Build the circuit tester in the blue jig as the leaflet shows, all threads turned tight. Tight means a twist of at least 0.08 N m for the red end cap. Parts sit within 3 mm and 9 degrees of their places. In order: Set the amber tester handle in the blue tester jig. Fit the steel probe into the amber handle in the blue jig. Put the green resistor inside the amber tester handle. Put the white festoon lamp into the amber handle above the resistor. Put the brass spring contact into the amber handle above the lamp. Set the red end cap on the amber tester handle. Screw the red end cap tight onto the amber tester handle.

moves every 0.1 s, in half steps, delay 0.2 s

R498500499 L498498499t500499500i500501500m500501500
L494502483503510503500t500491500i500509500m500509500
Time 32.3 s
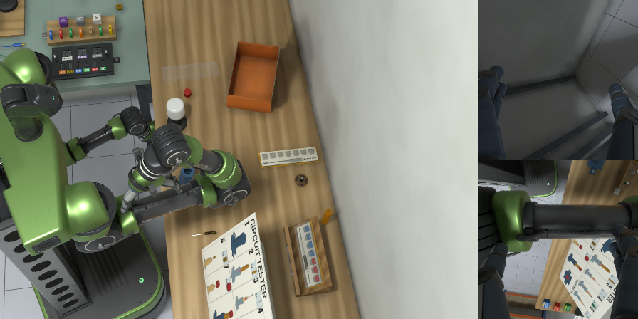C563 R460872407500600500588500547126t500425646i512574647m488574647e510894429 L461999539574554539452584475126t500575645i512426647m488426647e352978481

L485506456510524508500t500488500i500512500m500512500
L478512425516542513500t500489500i500511500m500511500
R496498499 L471514400524558516500t500489500i500511500m500511500
L466516385527568519500t500489500i500511500m500511500
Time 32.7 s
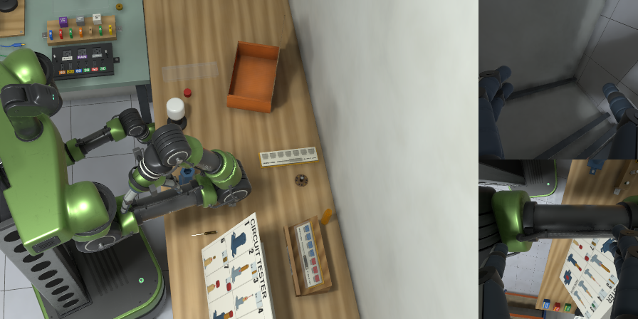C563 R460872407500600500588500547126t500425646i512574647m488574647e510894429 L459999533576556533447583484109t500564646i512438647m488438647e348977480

L463516382529572520500t500489500i500511500m500511500
L462514384529572520500t500489500i500511500m500511500
L460512388529574520500t500489500i500511500m500511500
L456512393531574521500t500489500i500511500m500511500
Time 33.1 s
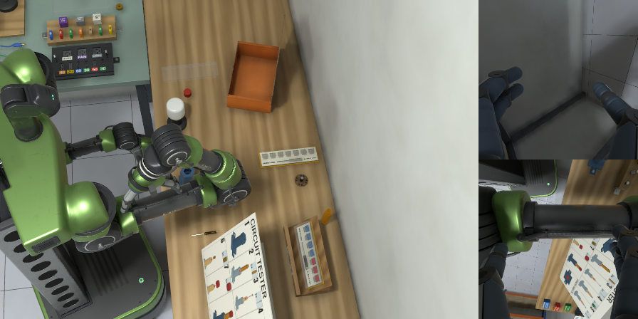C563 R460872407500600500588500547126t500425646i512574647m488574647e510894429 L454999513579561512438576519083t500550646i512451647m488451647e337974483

L455510396531574519500t500499500i500501500m500501500
L454508404531572519500t500495499i500504499m500504499
L454506411531572519500t500499500i500501500m500501500
L455502418533572520500t500495500i500504500m500504500
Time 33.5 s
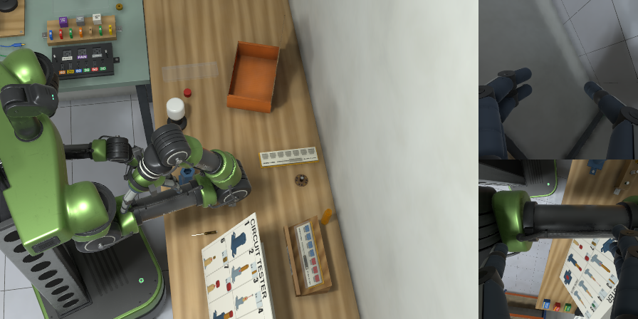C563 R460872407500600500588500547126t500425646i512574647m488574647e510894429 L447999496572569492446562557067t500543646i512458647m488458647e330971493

L457498425533572520500t500497500i500503500m500503500
L457494434533572520500t500496500
L460490443535572520500t500499500i500501500m500501500
L463486453535570520500i500501500m500501500
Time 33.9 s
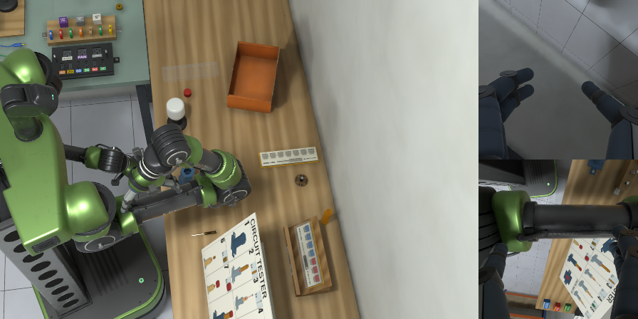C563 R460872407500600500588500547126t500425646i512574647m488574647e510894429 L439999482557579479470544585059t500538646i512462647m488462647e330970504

L468482462538570519500
L471478471538570519500
L476474480540570518500
L480468490542568519500
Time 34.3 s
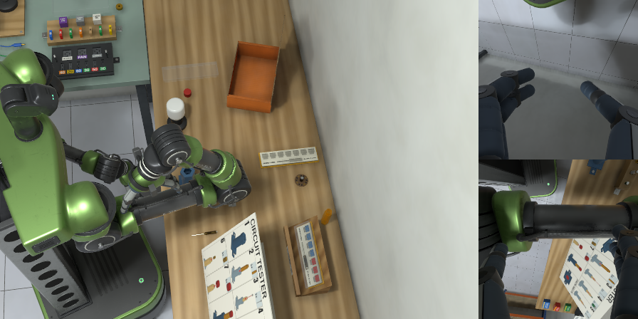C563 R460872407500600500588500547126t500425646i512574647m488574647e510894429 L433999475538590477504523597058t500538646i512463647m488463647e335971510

L486464499542566519500
L489458506543566517500
L493454512545564518500
L496462511535552514500
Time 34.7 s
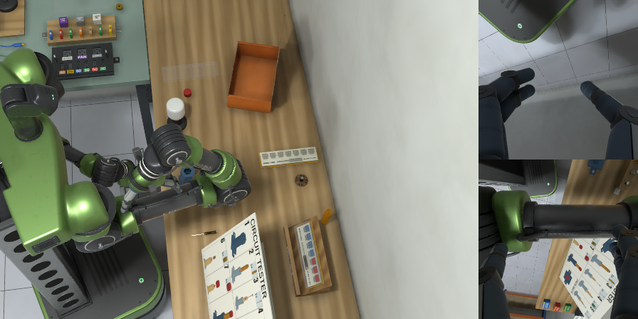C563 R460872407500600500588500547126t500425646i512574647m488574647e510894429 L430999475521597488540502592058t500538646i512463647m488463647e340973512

L499476508522532509500
hold
hold
L498498499
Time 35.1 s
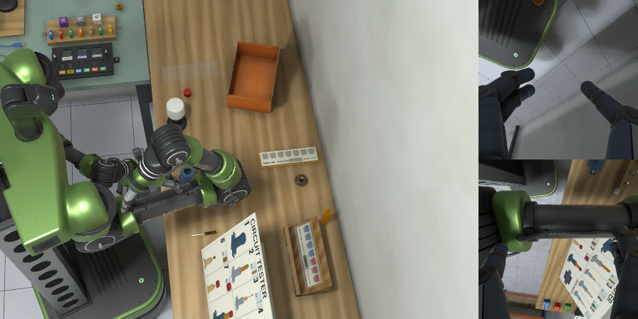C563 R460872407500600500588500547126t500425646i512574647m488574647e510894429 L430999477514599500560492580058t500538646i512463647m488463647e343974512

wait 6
L496498499
R498496499 L496496499
R498488499e500490500 L498488499e500490500
R498480499e500482500 L498480499e500480500
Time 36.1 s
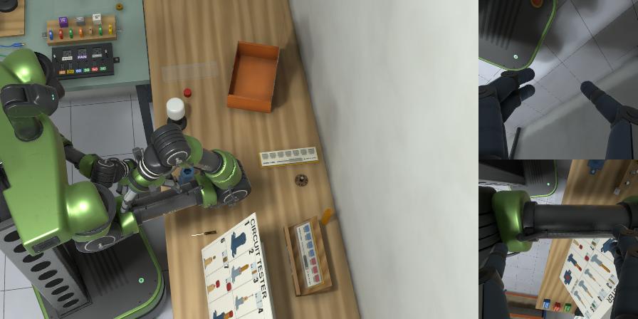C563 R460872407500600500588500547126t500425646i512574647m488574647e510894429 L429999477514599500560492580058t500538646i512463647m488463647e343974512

R498472499e500474500 L500472500e500470500
R496464499e500466500 L498464499e500462500
R496456499e500458500 L498456499e500454500
R496446499e500448500 L498446499e500448500
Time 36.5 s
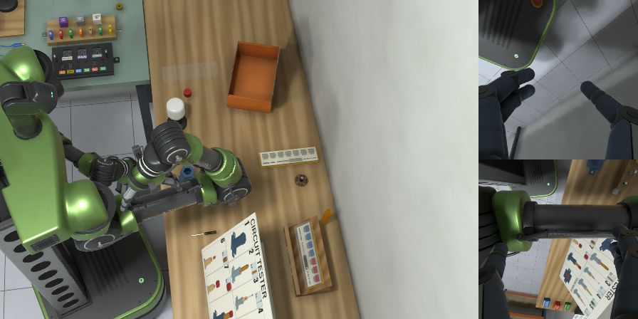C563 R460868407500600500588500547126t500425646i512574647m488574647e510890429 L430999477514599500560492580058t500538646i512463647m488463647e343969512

R498440499e500440500 L498438499e503446499
R498434499e500436500 L498434499e503446499
R498436499e500438500 L500436500e503446499
R498438499e500440500 L500438500e503446499
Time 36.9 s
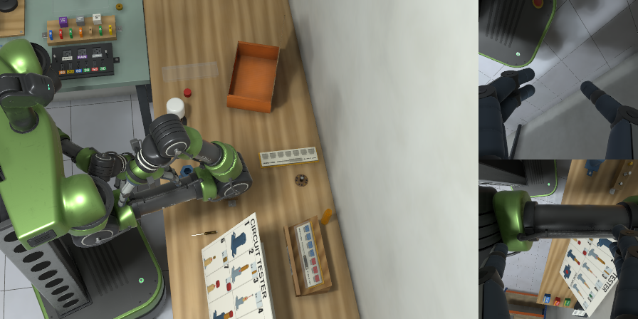C563 R460859407500600500588500547126t500425646i512574647m488574647e510880429 L429997477514599500560492580058t500538646i512463647m488463647e343961512

R498442499e500444500 L500444500e501446498
R498444499e500446500 L498444499e500446500
R498446499e500446500 L498446499e500446500
R496448499e500450500 L498446499e500446500
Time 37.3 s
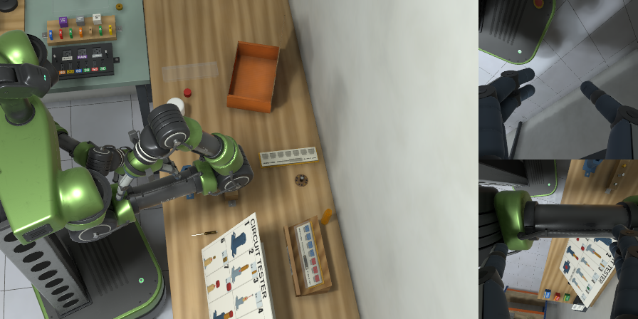C563 R460849407500600500588500547126t500425646i512574647m488574647e510870429 L430988477514599500560492580058t500538646i512463647m488463647e343952512

R496446499e500448500 L498446499e500446500
R496446499e500448500 L498448499e500446500
R498444499e500446500 L498444499e502446501
R498446499e500448500 L498446499e500446500
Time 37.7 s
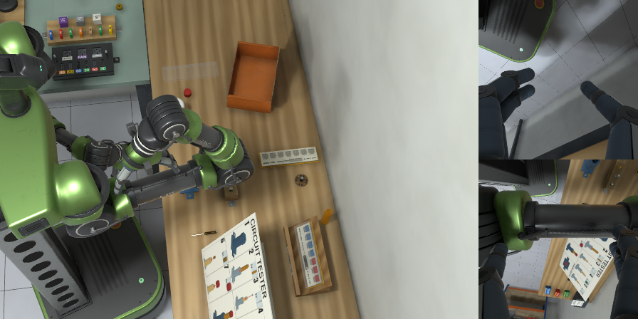C563 R460840407500600500588500547126t500425646i512574647m488574647e510861429 L430979477514599500560492580058t500538646i512463647m488463647e343943512

R498446499e500448500 L498446499e500446500
R498448499e500450500 L498448499e500446500
R496444499e500446500 L498444499e501446498
R496444499e500446500 L498444499e501446498
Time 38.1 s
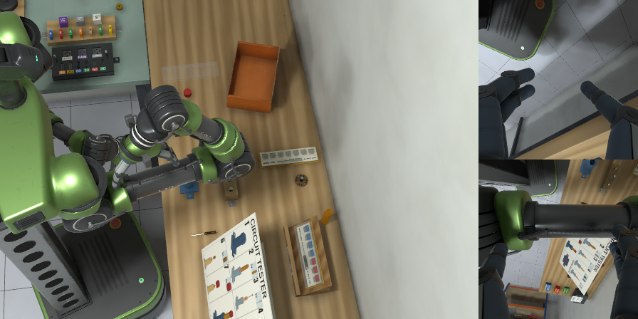C563 R460831407500600500588500547126t500425646i512574647m488574647e510852429 L429970477514599500560492580058t500538646i512463647m488463647e343934512

R496444499e500446500 L498444499e501446498
R498446499e500448500 L498446499e501446498
R498448499e500450500 L498448499e500446500
R498444499e500448500 L498444499e501446498
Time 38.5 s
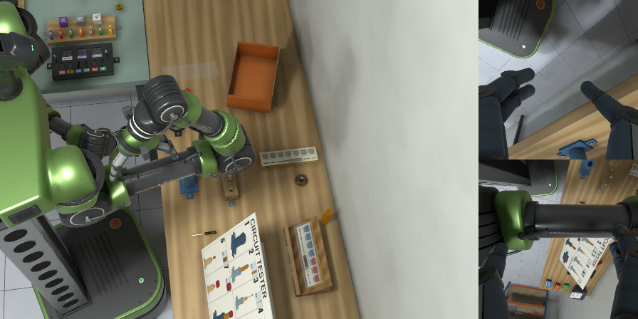C563 R460822407500600500588500547126t500425646i512574647m488574647e510843429 L429961477514599500560492580058t500538646i512463647m488463647e343925512

R498446499e500448500 L498446499e501446498
R496446499e500448500 L498446499e501446498
R496446499e500448500 L498446499e501446498
R496446499e500448500 L498446499e501446498
